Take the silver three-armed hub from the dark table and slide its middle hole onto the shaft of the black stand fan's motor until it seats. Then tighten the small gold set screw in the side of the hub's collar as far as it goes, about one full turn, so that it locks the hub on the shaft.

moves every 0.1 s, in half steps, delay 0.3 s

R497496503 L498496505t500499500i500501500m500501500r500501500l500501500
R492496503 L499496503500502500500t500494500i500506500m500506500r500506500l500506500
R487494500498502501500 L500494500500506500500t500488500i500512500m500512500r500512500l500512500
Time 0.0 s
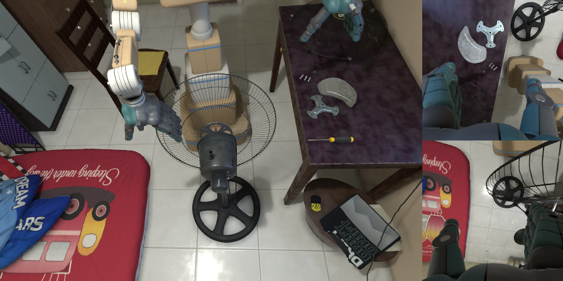C559 R430683370500600500599500513156t500404681i543593684m514593684r486593684l457593684e411628451 L603660464500600500401500488156t500597680i543407683m514407683r486407683l457407683e616601547

R474492498499504503500 L502494495499512498500t500488500i500512500m500512500r500512500l500512500
R460488495499504503500 L505494490499518498500t500490500i500511500m500511500r500511500l500511500
R446484491497506503500 L507494485499524498500t500490499i500511500m500511500r500511500l500511500
R435482490496508506500 L510494480499532496500t500490500i500511500m500511500r500511500l500511500
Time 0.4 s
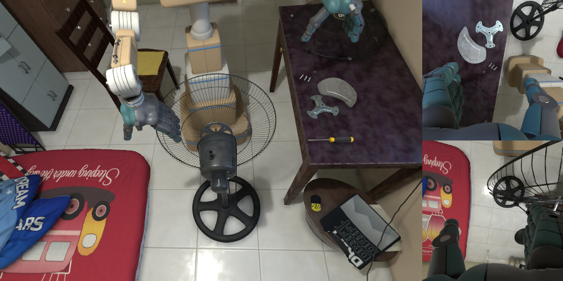C559 R427682370499600500599502511156t500404681i543593684m514593684r486593684l457593684e410627451 L604659463500600500400500493144t500587681i543417684m514417684r486417684l457417684e616602546

R427478489496508508500 L511494475499536496500t500490500i500511500m500511500r500511500l500511500
R423476490496510508500 L511494475499538496500t500490500i500511500m500511500r500511500l500511500
R421474491496510508500 L511494475499538496500t500490500i500511500m500511500r500511500l500511500
R422474493496510508500 L511494475501538496500t500490500i500511500m500511500r500511500l500511500
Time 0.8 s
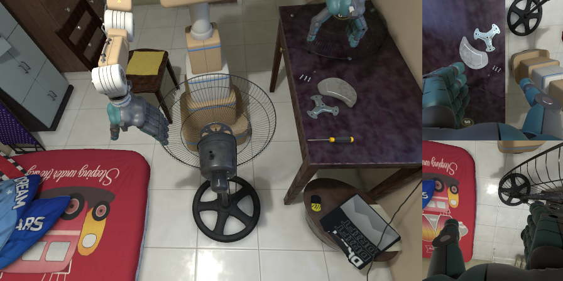C559 R414679367495600497600506506156t500404681i543593684m514593684r486593684l457593684e404626450 L606659458502600499401502515120t500576681i543430684m514430684r486430684l457430684e614608541

R422472495496510508500 L512492473501538496500t500490500i500511500m500511500r500511500l500511500
R427474495496508508500 L512492473501538496500t500490500i500511500m500511500r500511500l500511500
R434476497496508508500 L510494473501538496500t500490500i500511500m500511500r500511500l500511500
R444478498496506506500 L510494473501538496500t500490500i500512500m500512500r500512500l500512500
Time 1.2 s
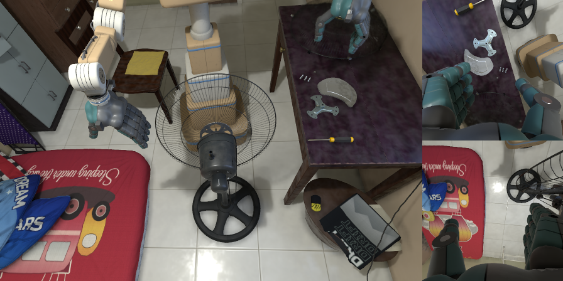C559 R397674365489599495599511498156t500404681i543593684m514593684r486593684l457593684e396623450 L609658451503600499410504543097t500566681i543444684m514444684r486444684l457444684e611613533

R460482501497504503500 L511492471499538496500t500490500i500512500m500512500r500512500l500512500
R473488503499504503500 L509492471501538496500t500489500i500512500m500512500r500512500l500512500
R484494503 L509494471501536496500t500489499i500513499m500513499r500513499l500513499
L509494470501536496500t500489499i500513499m500513499r500513499l500513499
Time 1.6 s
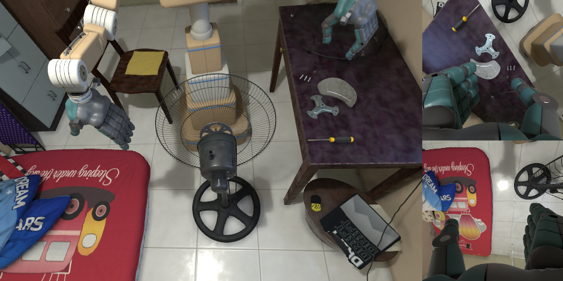C559 R385670363485599493599515494156t500404681i543593684m514593684r486593684l457593684e390621450 L612658445505600498426505567073t500556681i543457684m514457684r486457684l457457684e608617526

L509494471501538496500t500488500i500506500m500506500r500506500l500506500
L508492474501538496500t500488500i500505500m500505500r500505500l500505500
L507492477501532496500t500488500
L506492479499526496500t500492500i500501500m500501500r500501500l500501500
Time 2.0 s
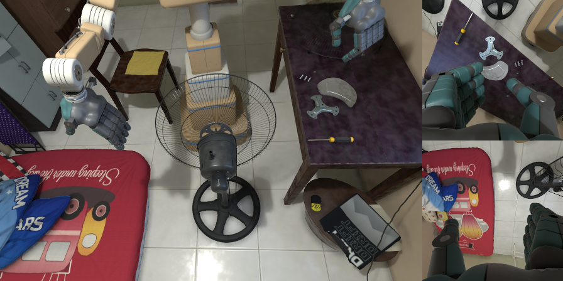C559 R384669363484598494598516492156t500404681i543593684m514593684r486593684l457593684e389620450 L614657438507600498448506585048t500544680i543471683m514471683r486471683l457471683e605620518

L504496486499520496500t500493498i500504499m500504499r500504499l500504499
L502494493499512498500t500497500i500501500m500501500r500501500l500501500
L499494498499506498500t500497499
Lt500487497i500504499m500504499r500504499l500504499
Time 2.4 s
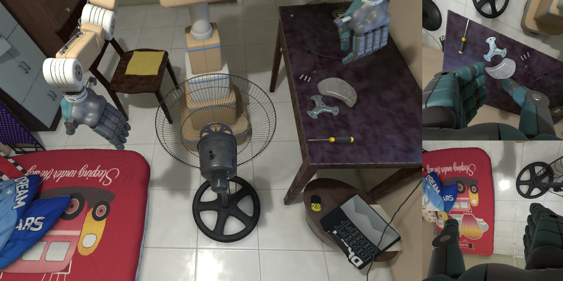C559 R384669363484598494598516492156t500404681i543593684m514593684r486593684l457593684e389620450 L616657432509600496468506594035t500534680i543473683m514473683r486473683l457473683e603620513

Lt500498500i500499500m500499500r500499500l500499500
Lt500497500i500501500m500501500r500501500l500501500
Lt500502502i500498501m500498501r500498501l500498501
Lt500501501
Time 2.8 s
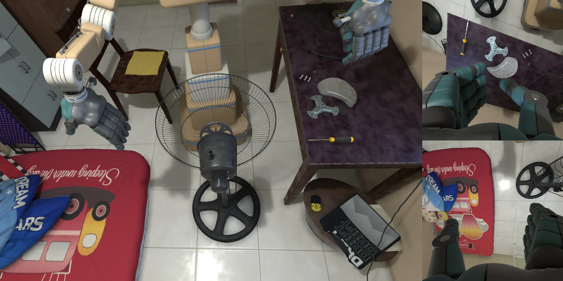C559 R384669363484598494598516492156t500404681i543593684m514593684r486593684l457593684e389620450 L616656432509599496470506595026t500528679i543476683m514476683r486476683l457476683e603620513

hold
R496494506 L496494506
L496492506
hold
R498498505
hold
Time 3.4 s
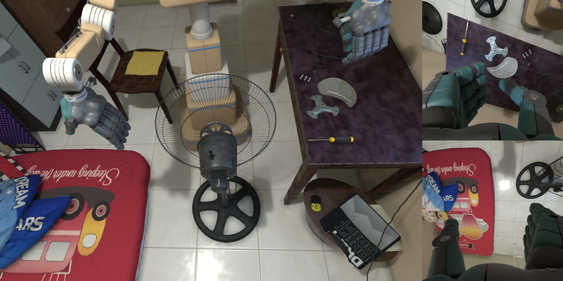C559 R383669363484598494598516493156t500404681i543593684m514593684r486593684l457593684e389620450 L616656432509599496470507595029t500529680i543474684m514474684r486474684l457474684e603620513

hold
R498500505 L497498503
R498508505e509500490 L497506503e490514484
R499518503e509512490 L497518503e492526484
R499530503e509522490 L497528503e492538484
R499536503e509530490 L499536503e493544486
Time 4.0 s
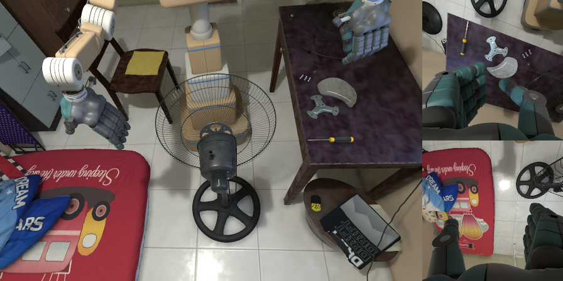C559 R383670364484598494598516492156t500404681i543593684m514593684r486593684l457593684e389621450 L616657432509599496470507595029t500529680i543474684m514474684r486474684l457474684e603621513

R498546505e510536492 L499544503e491550486
R498550505e510536492 L498548505e490552489
R497546503e510534492 L497542503e491548486
R497538503e509532490 L499538503e493546486
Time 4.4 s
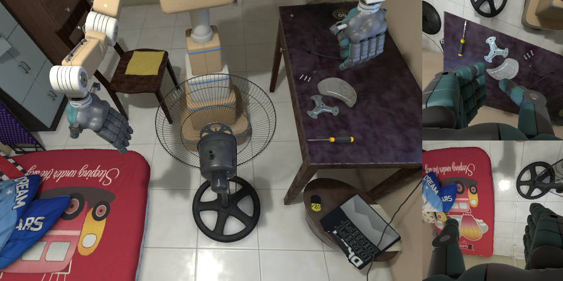C559 R384679364484598494598516492156t500404681i543593684m514593684r486593684l457593684e389630450 L616666432509599496470506595029t500529680i543474684m514474684r486474684l457474684e603630513

R497536503e508532491 L499536503e493546486
R499538503e508532491 L497536503e493546486
R499542504e509534490 L497538503e493546486
R498538505e508534491 L499536503e493544486
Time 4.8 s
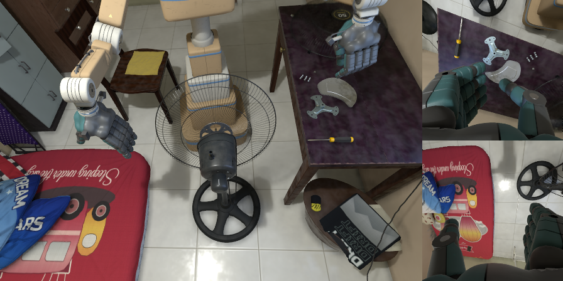C559 R383689364484598494598516492156t500404681i543593684m514593684r486593684l457593684e389639450 L616676432509599496470506595029t500529680i543474684m514474684r486474684l457474684e603639513

R497538503e508534491 L499536503e493544486
R497540503e508534491 L497538503500500500500e493546486
R499538503e509532490 L497536503e493544486
R499536504e508532491 L499536503e494544487
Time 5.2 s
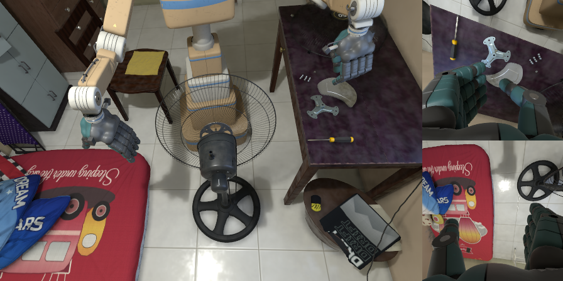C559 R383698364484598494598516492156t500404681i543593684m514593684r486593684l457593684e389649450 L616685432509599496470506595029t500529680i543474684m514474684r486474684l457474684e603648513

R499534504e508532491 L499532503e495542487
R497536503e508532491 L498534505e495542487
R497536503e507532489 L497534503e495542487
R499536503e508532491 L499536503e495544487
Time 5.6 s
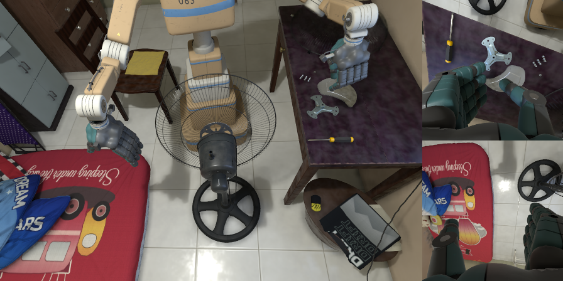C559 R384707364484598494598516492156t500404681i543593684m514593684r486593684l457593684e388658450 L616694432509600496470506595029t500529680i543474684m514474684r486474684l457474684e604656513

R499536503e508534491 L499534503e495544487
R499534503e508534491 L499534503e495542487
R499534503e506534492 L499534503e495542487
R497532503e505534490 L497530503e497540486
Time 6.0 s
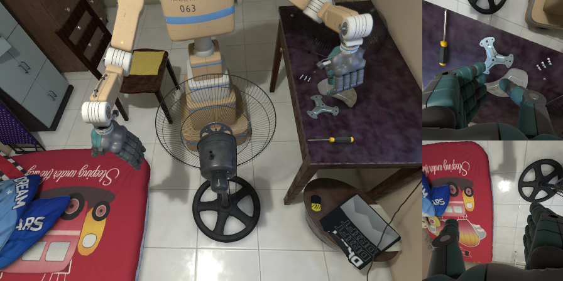C559 R383715364484598494598516492156t500404681i543593684m514593684r486593684l457593684e388667450 L616702432509600496470506595029t500529680i543474684m514474684r486474684l457474684e604665514

R497524503e504532488 L497520503e499536485
R497510503e505518490 L499508503e499524485
L499500503
hold
